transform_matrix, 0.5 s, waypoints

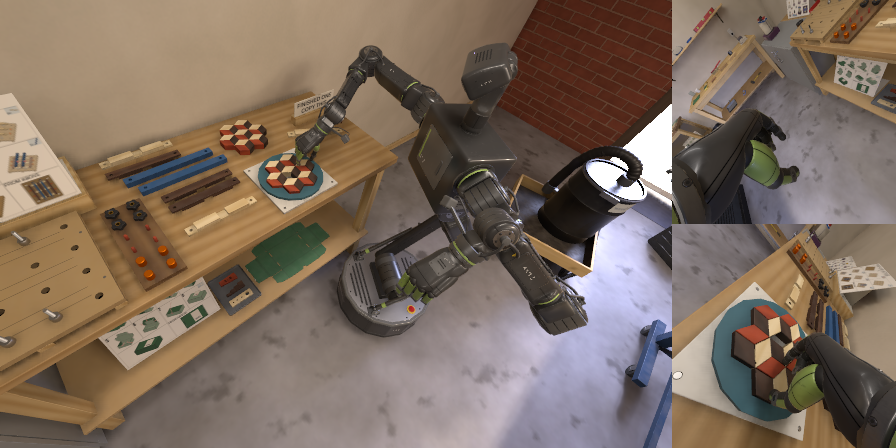R 468 -246 64, 8 -15 -99, 89 46 0, 28, tips 15 17 124, 15 77 125, 6 43 74, -10 40 66, -21 39 60. L 335 430 282, 1 0 -100, -97 -26 -1, 29, tips 14 -16 124, 15 -77 125, 6 -43 74, -10 -41 66, -21 -39 59. Base. Camera 647 678 889, -23 -57 -79, -97 20 14
right matrix: -0.456 0.887 0.075 0.468 0.874 0.462 -0.152 -0.246 -0.169 -0.004 -0.986 0.064; gripper: 0.028; thumb: 0.015 0.017 0.124; index: 0.015 0.077 0.125; middle: 0.006 0.043 0.074; ring: -0.010 0.040 0.066; little: -0.021 0.039 0.060
left matrix: 0.259 -0.966 0.011 0.335 -0.966 -0.259 -0.001 0.430 0.004 -0.010 -1.000 0.282; gripper: 0.029; thumb: 0.014 -0.016 0.124; index: 0.015 -0.077 0.125; middle: 0.006 -0.043 0.074; ring: -0.010 -0.041 0.066; little: -0.021 -0.039 0.059
base: 0.000 0.000 0.000

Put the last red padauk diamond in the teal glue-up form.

right matrix: -0.081 0.997 0.008 0.360 0.992 0.081 -0.094 -0.419 -0.094 0.001 -0.996 0.064; thumb: 0.015 0.018 0.124
left matrix: 0.259 -0.966 0.011 0.334 -0.966 -0.259 -0.001 0.429 0.004 -0.010 -1.000 0.282; thumb: 0.015 -0.015 0.124; middle: 0.006 -0.044 0.074; ring: -0.010 -0.041 0.065; little: -0.022 -0.040 0.058
